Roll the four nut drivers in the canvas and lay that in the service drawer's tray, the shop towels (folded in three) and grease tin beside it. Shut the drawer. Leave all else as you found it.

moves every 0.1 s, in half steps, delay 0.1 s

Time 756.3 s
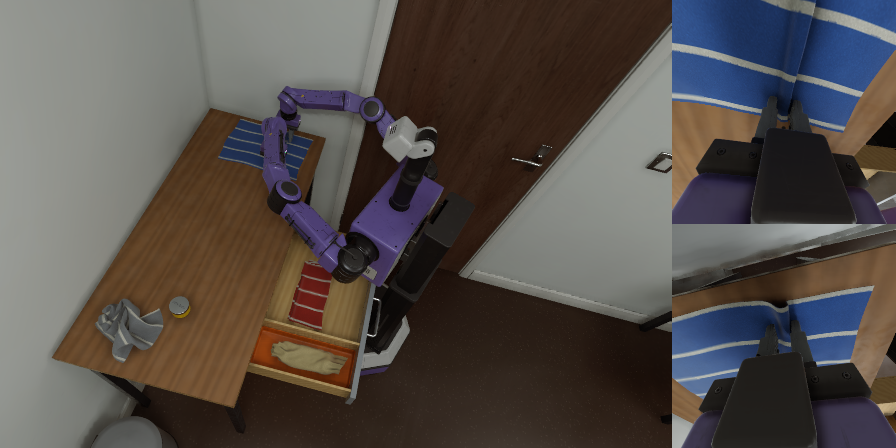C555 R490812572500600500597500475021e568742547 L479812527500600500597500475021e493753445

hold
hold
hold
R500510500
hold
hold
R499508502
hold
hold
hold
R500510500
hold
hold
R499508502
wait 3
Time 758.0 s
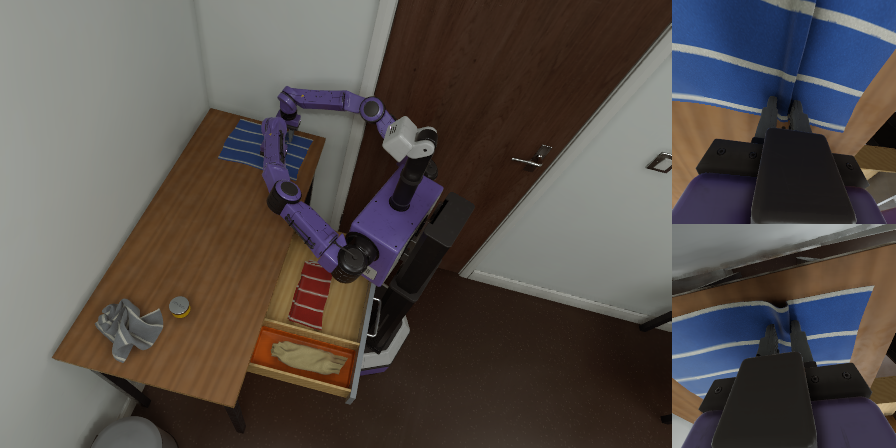C555 R490812572500600500597500476021e568742547 L479812527500600500597500475021e493753445

R500510500 L499506502
hold
L499508502
R499508502
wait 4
R500510500
hold
hold
R499508502
hold
hold
hold
R500510500
hold
hold
R499508502
hold
hold
hold
R500510500 L497506500
hold
L499508502
R499508502
hold
hold
hold
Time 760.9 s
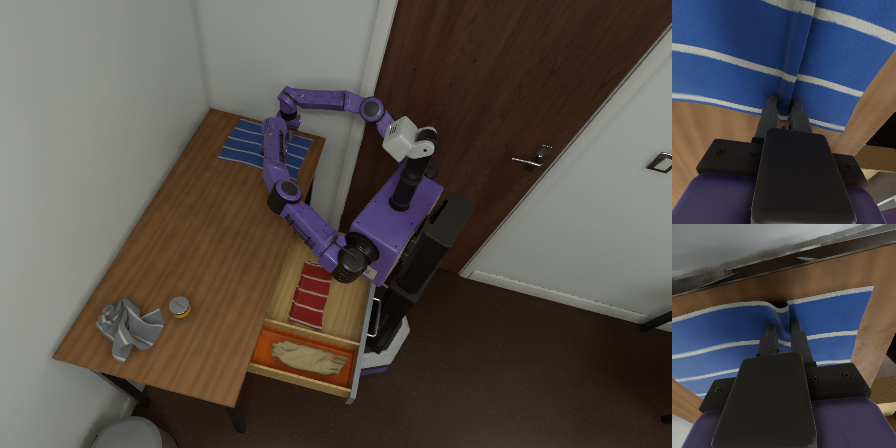C555 R490812572500600500597500475021e568742547 L479812527500600500597500475021e493753445

R500510500500500500495 L499506502500500500495
hold
L497508500
R499508502
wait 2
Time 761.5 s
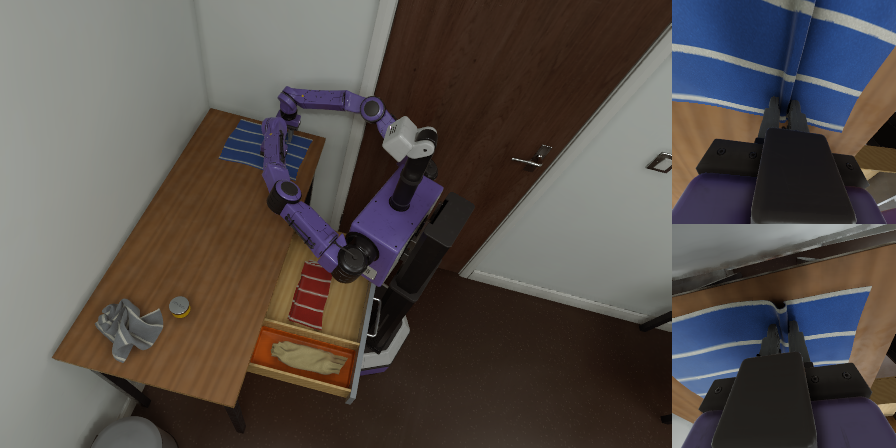C555 R490812572500600500597500476016e568742547 L479812527500600500597500475016e493752445

R499508502500500500497
R499510502500500500496
hold
R499508502498500499503
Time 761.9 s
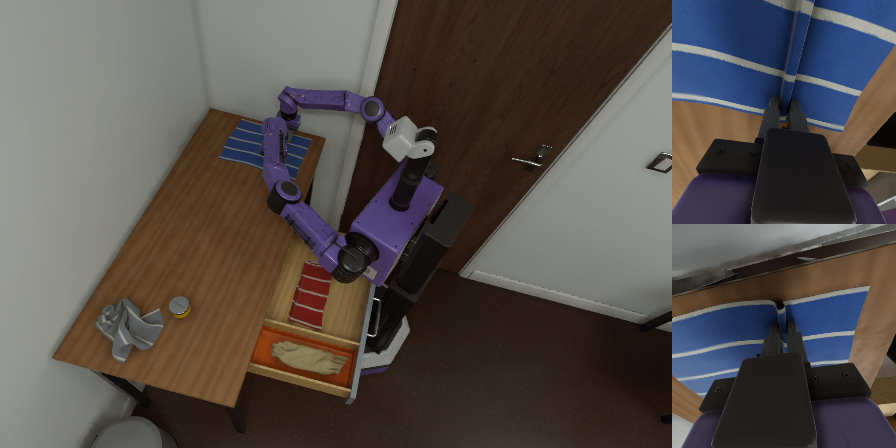C555 R490812572499600500597501476013e569742547 L479812527500600500597500475016e493753445

hold
hold
R500510500
hold
hold
R499508502
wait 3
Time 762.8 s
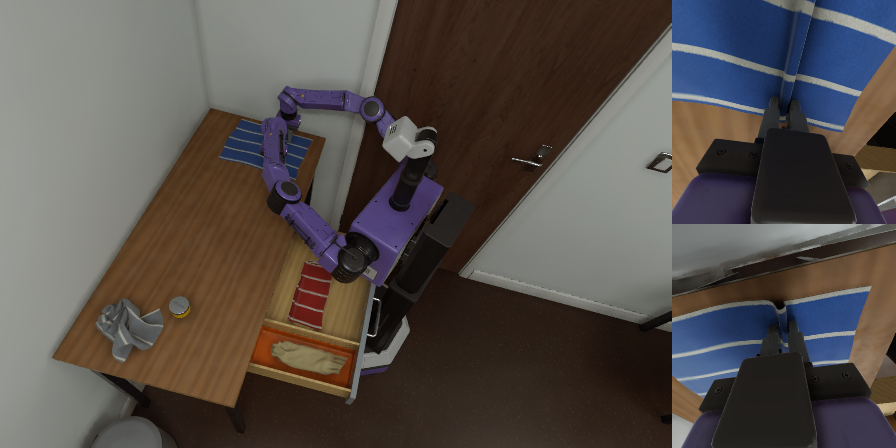C555 R490812572500600500597500476015e568742547 L479812527500600500597500475016e493753445

hold
R500510500
hold
hold
R499508502
hold
hold
hold
R500510500
hold
hold
hold
R499508502
hold
hold
hold
R500510500
hold
hold
hold
R499508502
hold
hold
R500510500
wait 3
R499508502
hold
hold
R500510500
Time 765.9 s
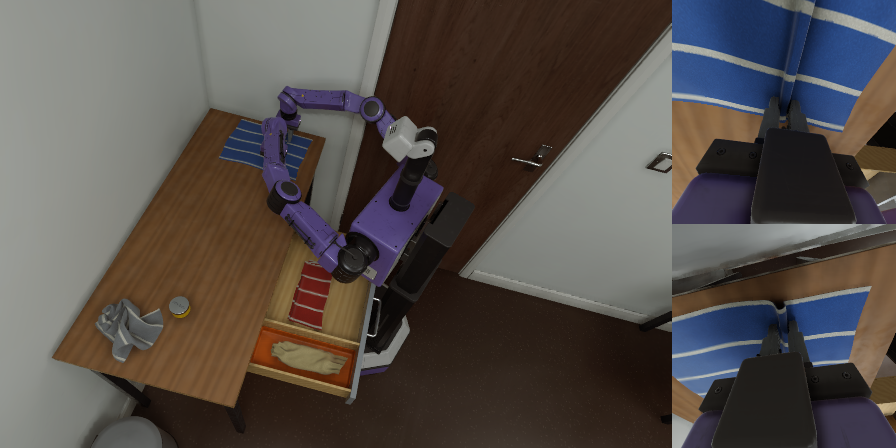C555 R490812572500600500597500476015e568742547 L479812527500600500597500475016e493753445

R500510500500500500492 L499506502498500499492
R500508500500500500492 L499508502498500499492
R499508502500500500495 L499508502500500500495
R499508502498500499495 L499508502500500500495
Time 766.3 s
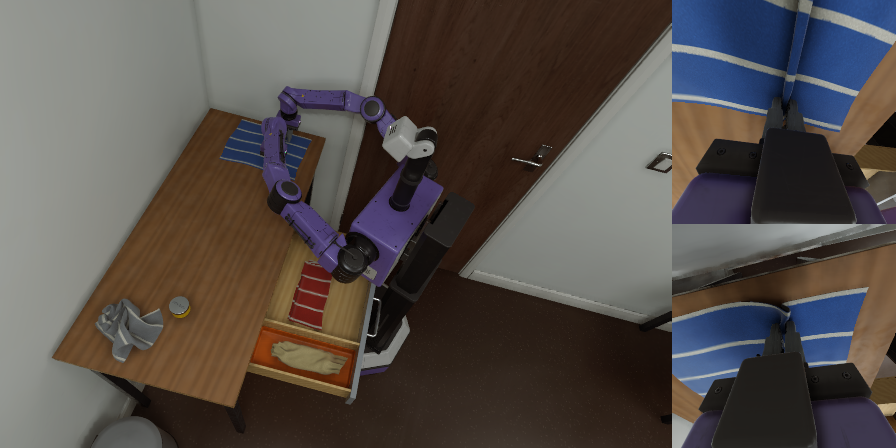C555 R490812572499600500597501476007e569741548 L479812527500600500597500475008e493753445

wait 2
L500508500
hold
R499510502
hold
R499508502
hold
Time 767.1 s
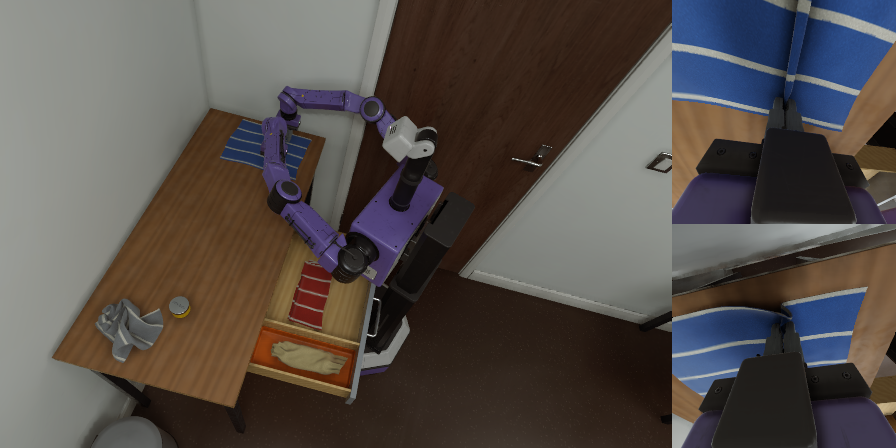C555 R490812572500600500597500476007e568742547 L479812528500600500597500475006e493752445

hold
L497506500
R499502502e500494500 L497500500e498496499
R499490502e500484500 L499490502e498484499
R499476502e500470500 L500478500e498472499
R500460500e500458500 L500462497e498458499
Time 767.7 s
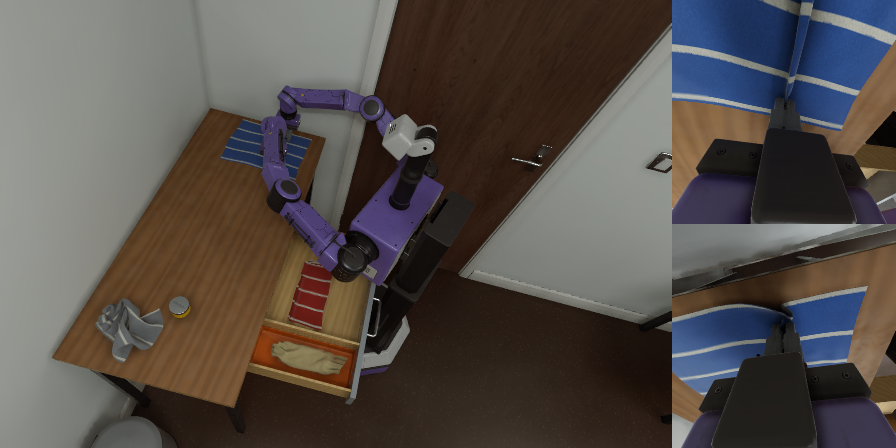C555 R490812572500600499597500476007e568741547 L478811528500600500597500475003e493751445

R501448498e500450500 L500448497e498450499
R501438498e501444498 L500438497e500442500
R500438500e501444498 L500436500e503442500
R500440500e501446498 L500440500e501444498
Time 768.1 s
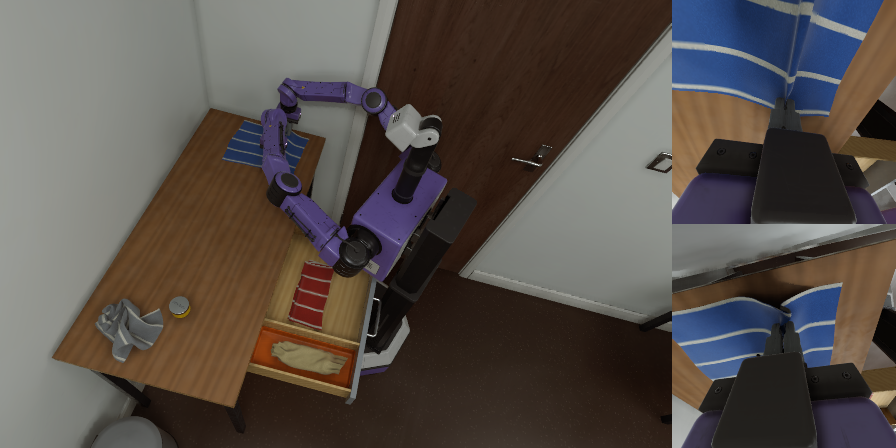C555 R490802572500600499597500476007e568732547 L478801528500600500597500475003e493743445

R502448501e500450500 L500448500e500450500
R500450500e500450500 L500452500e500452500
R500450500e500450500 L500452500e500450500
R500448500e498448499 L500448500e500448500
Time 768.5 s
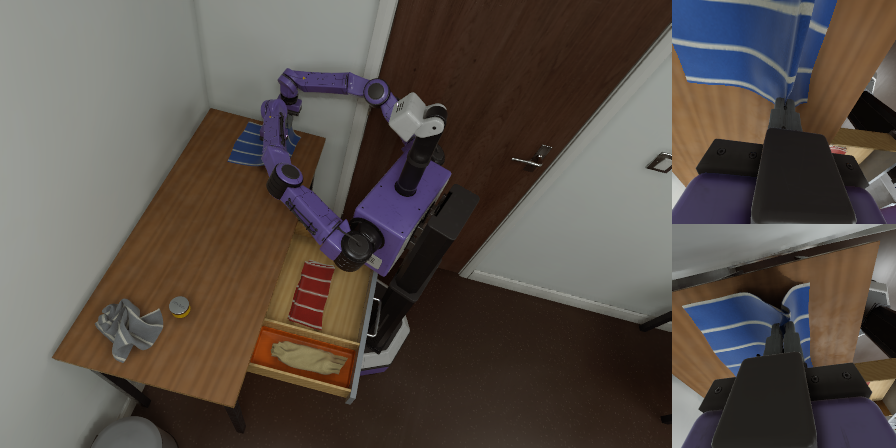C555 R490792572500600499597500476007e569723547 L478792528500600500597500475003e493733445

R500448500e500450500 L501446498e498448499
R500450500e500450500 L501450498e498450499
R500450500e500450500 L501450498e498448499
R500450500e500448500 L500452500e500448500
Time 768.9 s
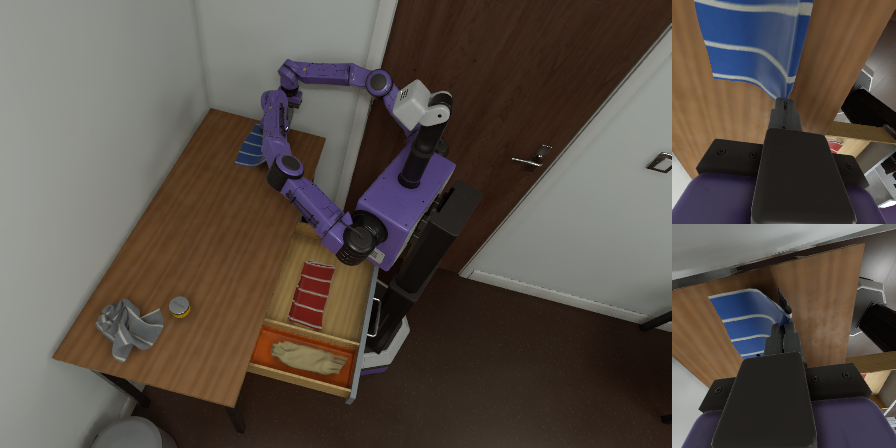C555 R490782572500600499597500476007e568713547 L479782528500600500597500475003e493724445

R500446500e500446500 L500446500e500446500
R502448501e500446500 L500446500e500446500
R502446501e500446500 L498446499e500446500
R500448500e500448500 L498448499e500448500
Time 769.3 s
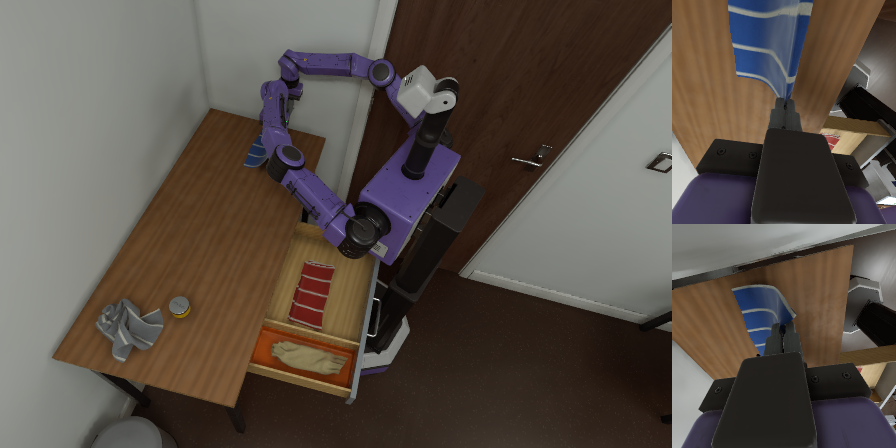C555 R490773572500600499597500476007e568704547 L479773528500600500597500475003e493714445

R500446500e500448500 L500448500e498448499
R500446500e500448500 L501446498e498446499
R500448500e500448500 L501446498e498446499
R500452500e500448500 L501452498e498448499
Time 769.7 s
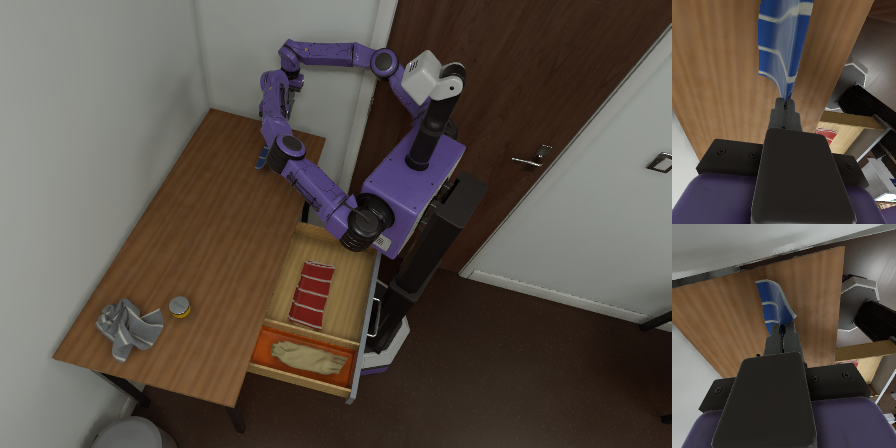C555 R490763572500600499597500476007e568694547 L478763528500600500597500475003e493705445

R500462500e499454502 L500460500e500454500
R500472500e500466500 L498474499e500468500
L498486499
hold
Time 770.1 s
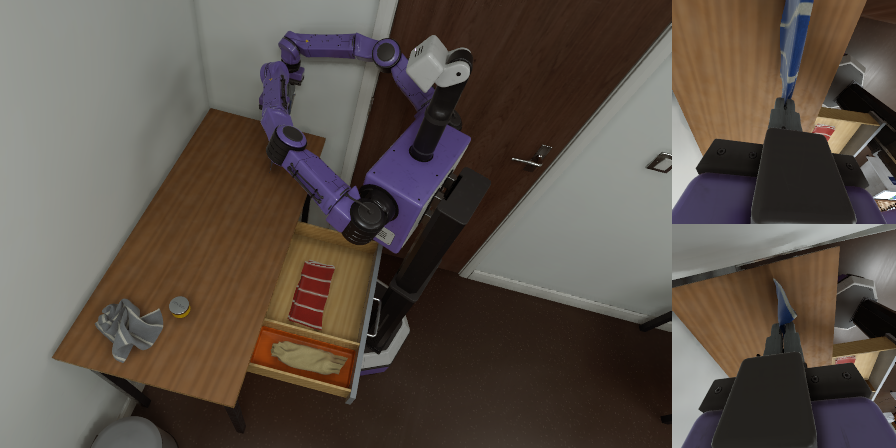C555 R490757572500600499597500476007e568686547 L478756528500600500597500475003e493696445

L500496500
hold
hold
hold
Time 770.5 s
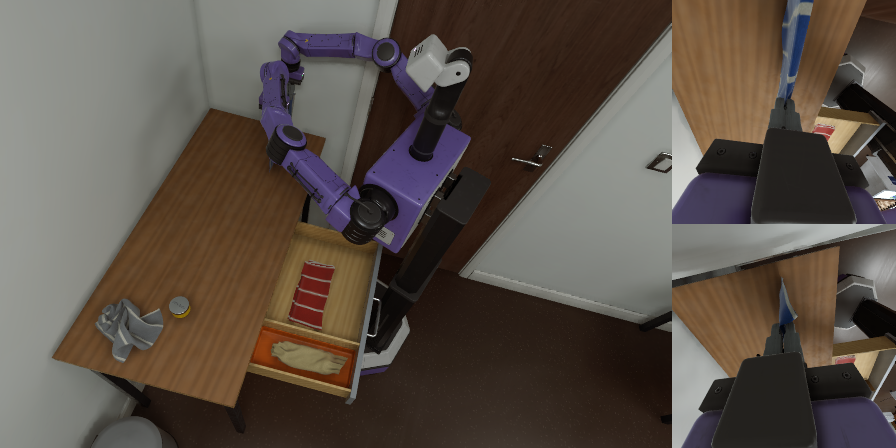C555 R489756572500600499597500476007e568685547 L478756528500600500597500475003e493696445

hold
hold
B500500504
B500500514
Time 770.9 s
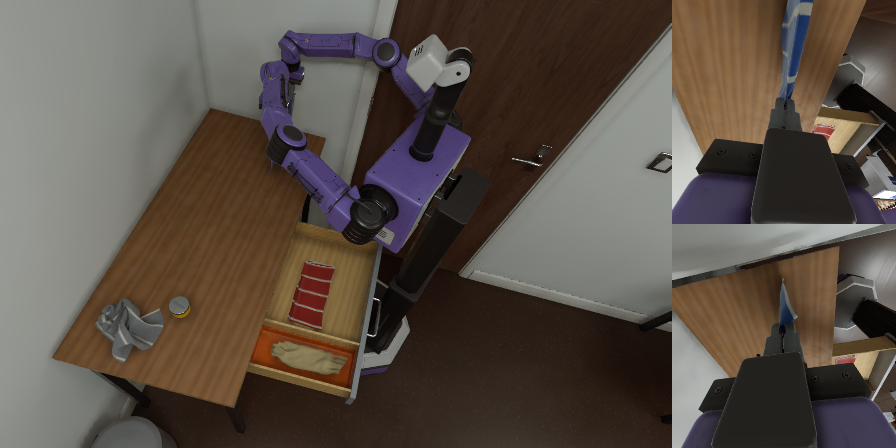C555 R489756572500600499597500476007e568685547 L478756528500600500597500475003e493696445

B500500528
R498498496 L497500495 B500500541
B500500552
R497498495 B500500561
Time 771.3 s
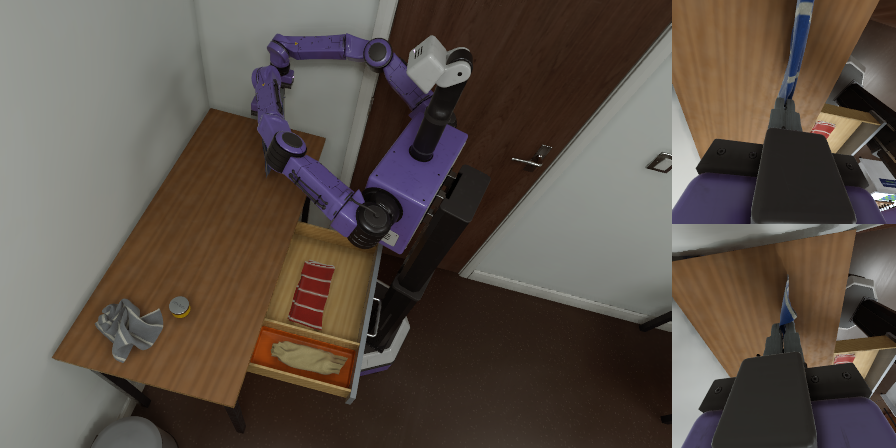C555 R478756562500600499599500484007e560685545 L471756517500600500599500484003e492696438

L498498496 B500500569
B500500574
R500498497 B500500577
B500500578
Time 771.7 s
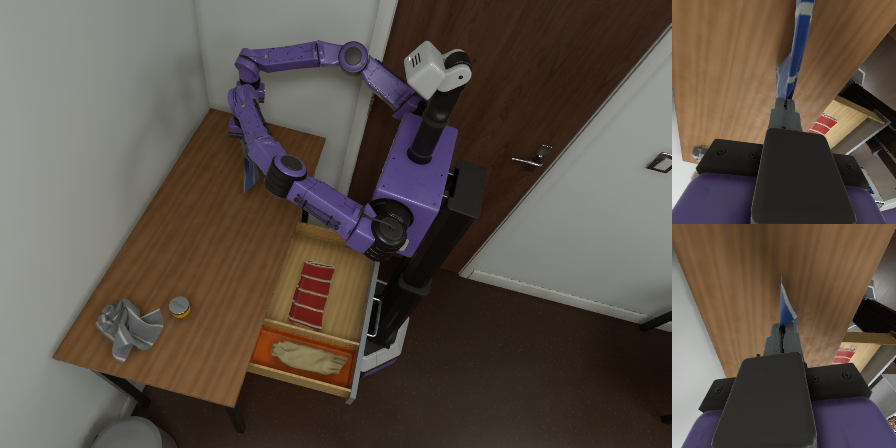C555 R454756535500600499600500505007e540685536 L457756490500600500600500504003e494696418

B500500577
R500500500 B500500573
B499500567
B499500559
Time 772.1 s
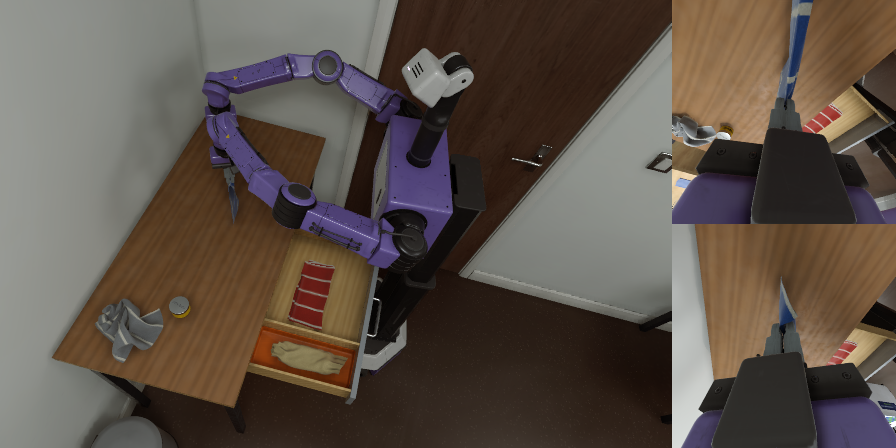C555 R436756501501600499596500527007e518685521 L448756458500600500596500526003e501696395

R502498504 B500500549
R502498504 B500500537
L500500503 B500500524
R501500506 B500500512
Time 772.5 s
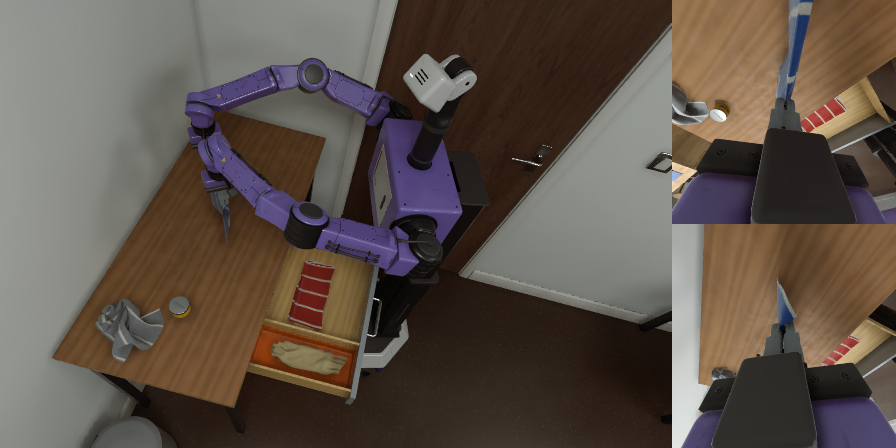C555 R429756479500600500592500540007e507685509 L447756438500600500592500539003e508695382

R502500507 L501500506
R502500507
hold
hold
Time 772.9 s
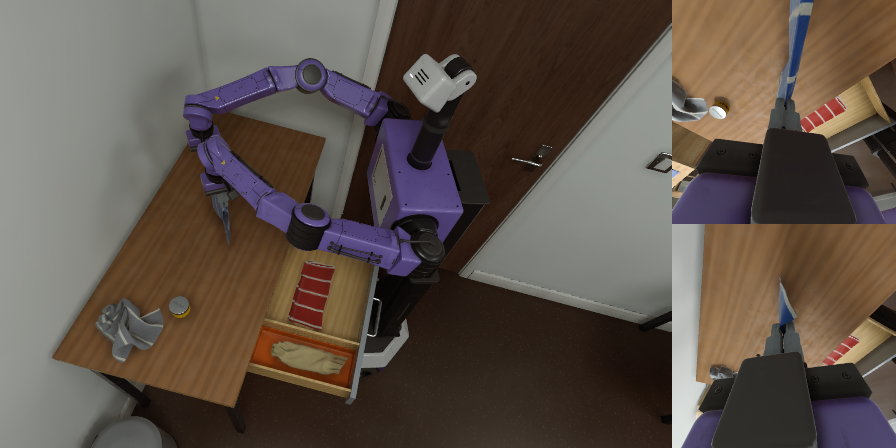C555 R429756478500600499591500541007e505685508 L447756437500600500592500540003e509696381

hold
hold
hold
hold
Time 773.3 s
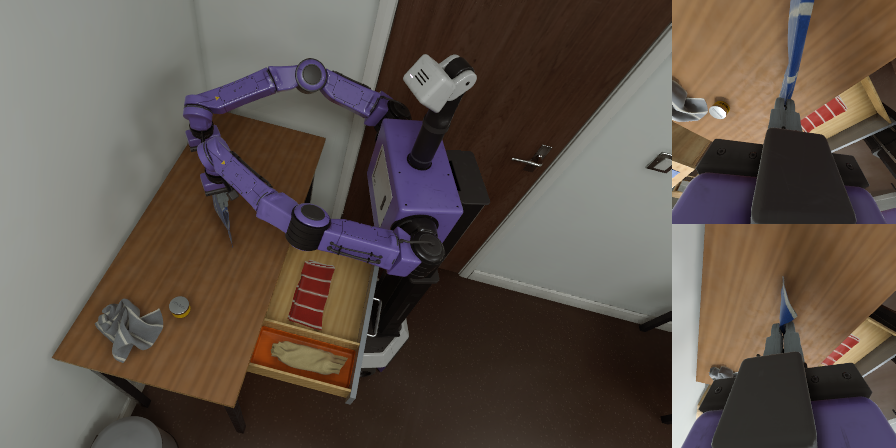C555 R429756478500600499591500541007e506685508 L447756437500600500592500540003e509696381

hold
hold
hold
R502500497 L502500497
